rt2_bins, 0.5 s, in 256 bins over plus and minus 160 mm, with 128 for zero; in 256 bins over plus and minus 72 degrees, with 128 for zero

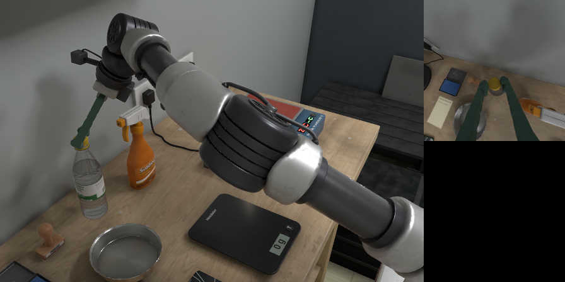R 58 -744 1107, 24 -46 -86, -88 -47 0, 30. Camera 559 -127 1623, -70 -41 -58, -51 86 1

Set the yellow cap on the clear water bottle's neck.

0 132 128 128 127 128 57 255
